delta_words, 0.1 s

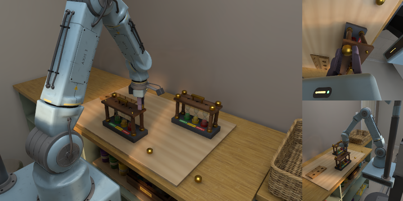R -49 448 830, 0 100 0, -23 0 -97, 25. Base. Camera 614, 0 45 89, 100 1 0

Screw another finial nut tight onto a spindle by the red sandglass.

R left 5 away 1 cw 25 close 25 B500500500
